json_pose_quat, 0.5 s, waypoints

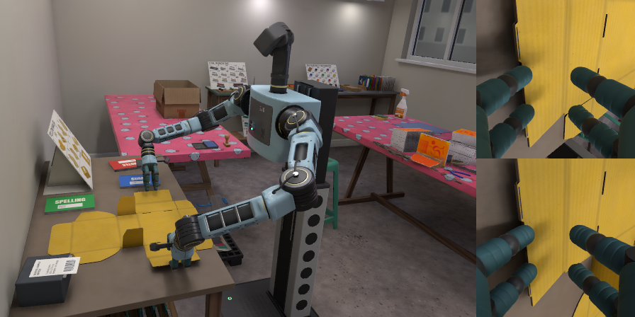R 476 -247 51, 1 69 -72, 0 72 69, 27, tips 18 -24 132, 19 19 131, -19 19 131, -19 -25 132. L 482 263 50, 0 -69 -73, -1 -73 69, 29, tips 19 19 131, 19 -26 132, -19 -27 132, -19 19 131. Base. Camera 703 1252 729, -36 -87 -34, -93 36 6
{"right": {"position": [0.476, -0.247, 0.051], "rotation": [0.002, 0.003, 0.928, 0.374], "gripper": 0.027, "thumb": [0.018, -0.024, 0.132], "index": [0.019, 0.019, 0.131], "middle": [-0.019, 0.019, 0.131], "ring": [-0.019, -0.025, 0.132]}, "left": {"position": [0.482, 0.263, 0.050], "rotation": [0.369, 0.929, -0.003, 0.001], "gripper": 0.029, "thumb": [0.019, 0.019, 0.131], "index": [0.019, -0.026, 0.132], "middle": [-0.019, -0.027, 0.132], "ring": [-0.019, 0.019, 0.131]}, "base": [0.000, 0.000, 0.000]}

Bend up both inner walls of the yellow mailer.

{"right": {"position": [0.476, -0.202, 0.087], "rotation": [0.003, 0.003, 0.884, 0.468], "gripper": 0.017, "thumb": [0.019, -0.014, 0.130], "ring": [-0.019, -0.015, 0.130]}, "left": {"position": [0.481, 0.218, 0.087], "rotation": [0.464, 0.886, -0.004, -0.002], "gripper": 0.016, "thumb": [0.019, 0.019, 0.130], "index": [0.019, -0.012, 0.129], "middle": [-0.019, -0.013, 0.129]}}
